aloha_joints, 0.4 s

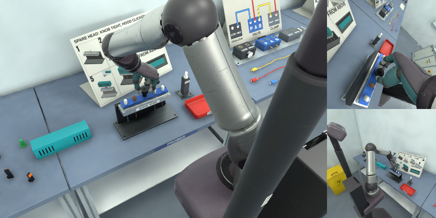R joints -41 31 -25 96 -18 67 117, 499 80 1032, 0 10 -100, -1 -100 -10, 21, tips 15 28 124, 24 65 125, 6 64 125, -10 41 57, -22 41 52. Torso joints 728. Base. Camera -160 380 1657, 61 -35 -71, -49 -87 1
[-0.716, 0.544, -0.442, 1.672, -0.321, 1.170, 2.047, 0.22, 0.015, 0.028, 0.124, 0.024, 0.065, 0.125, 0.006, 0.064, 0.125, -0.010, 0.041, 0.057, -0.022, 0.041, 0.052, 0.728, 0.000, 0.000, 0.000]

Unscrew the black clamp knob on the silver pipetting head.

[-0.590, 0.310, -0.321, 1.988, -0.595, 0.548, 1.297, 0.07, 0.016, 0.043, 0.120, 0.023, 0.057, 0.123, 0.006, 0.057, 0.122, -0.011, 0.043, 0.056, -0.021, 0.041, 0.052, 0.727, 0.000, 0.000, 0.000]
